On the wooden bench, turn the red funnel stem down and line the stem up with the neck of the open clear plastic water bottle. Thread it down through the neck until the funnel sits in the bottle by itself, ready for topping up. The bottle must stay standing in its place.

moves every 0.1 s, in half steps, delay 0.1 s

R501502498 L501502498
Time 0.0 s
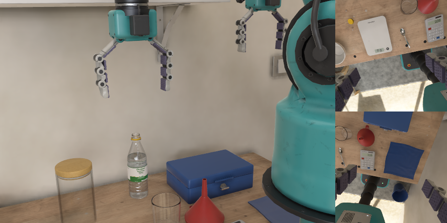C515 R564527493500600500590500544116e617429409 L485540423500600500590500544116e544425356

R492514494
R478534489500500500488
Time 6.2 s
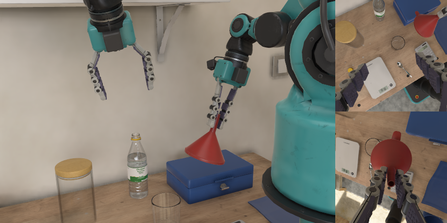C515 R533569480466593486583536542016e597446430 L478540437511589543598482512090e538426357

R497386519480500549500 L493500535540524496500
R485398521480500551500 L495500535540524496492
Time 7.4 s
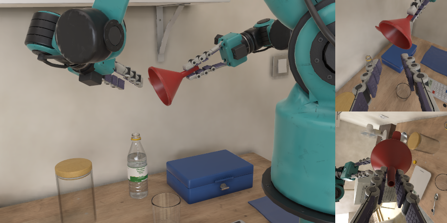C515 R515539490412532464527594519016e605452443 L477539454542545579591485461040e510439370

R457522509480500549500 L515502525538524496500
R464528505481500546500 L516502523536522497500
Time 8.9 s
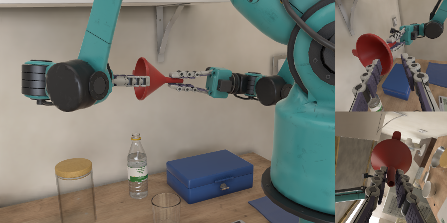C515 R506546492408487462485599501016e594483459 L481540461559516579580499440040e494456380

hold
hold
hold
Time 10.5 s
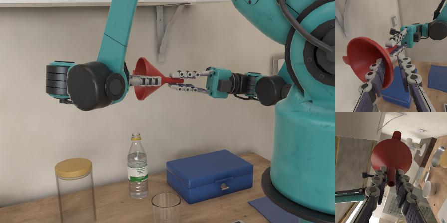C515 R506546492408487462485599501016e594483459 L489542471560516578579499439026e497457386

hold
hold
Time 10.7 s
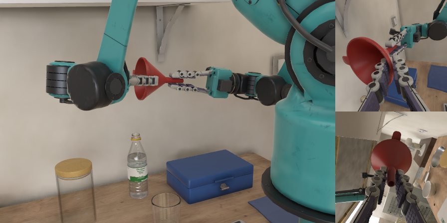C515 R506546492408487462485599501016e594483459 L489542471560516578580499439005e497457386

hold
hold
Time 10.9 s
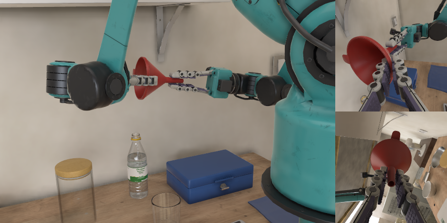C515 R506546492408487462485599502016e594483459 L489542471560516579580499440005e497457386

hold
R502502499500500500523
hold
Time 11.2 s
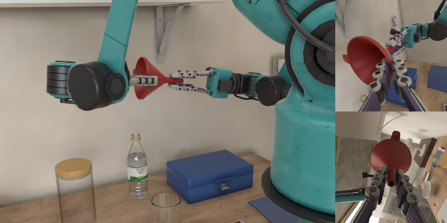C515 R506546492408487462485599502016e594483459 L489542471559516579580499440005e497457386

hold
hold
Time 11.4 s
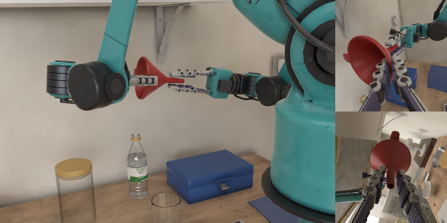C515 R506546492408486462485599502032e594483459 L489542471560516578580499439005e497457386

L502502499
hold
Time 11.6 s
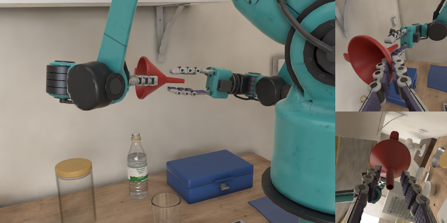C515 R506546492408487462485599502039e594483459 L489542471560516578579499439005e497457386

R520502505 L496500499499500504500
R552508517 L485500498497500511500
R583516532 L477500500493500520500
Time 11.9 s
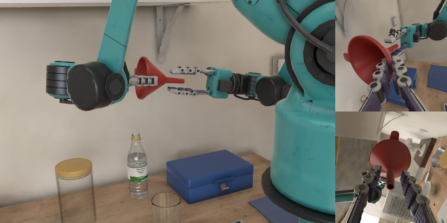C515 R506546492408487462485599502039e594483459 L488542471560516578579499439005e497457386

R603526539 L474502505487500530500
R603530539 L479504514486500539500
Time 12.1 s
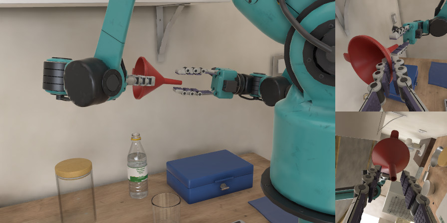C515 R512547494408487463485599502039e597484460 L486542471559520578579502439004e498456385

R592534536500500500500 L481508522483500546500
R574532528 L483510529482500548500
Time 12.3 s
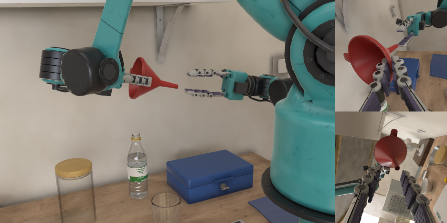C515 R520550498408487463485599502039e602486463 L484542472557529577579507439004e500453384

R555530519 L484512535482500548500
R536522511 L488512540482500548500
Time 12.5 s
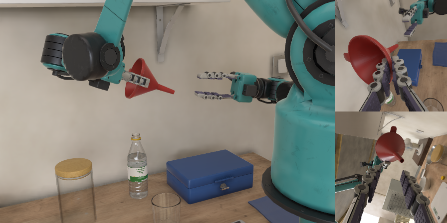C515 R527552500408486463485599501039e605488465 L483543474553540575577514438004e504449383

R520514505 L491514544482500548500
R511506501 L492516548482500548500
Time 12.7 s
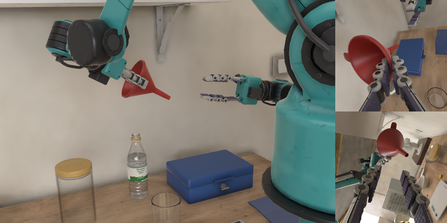C515 R530554502408486463485599501039e607490466 L481544477547550572575521437004e508446383

L494518549482500548500
L495520551484500548500
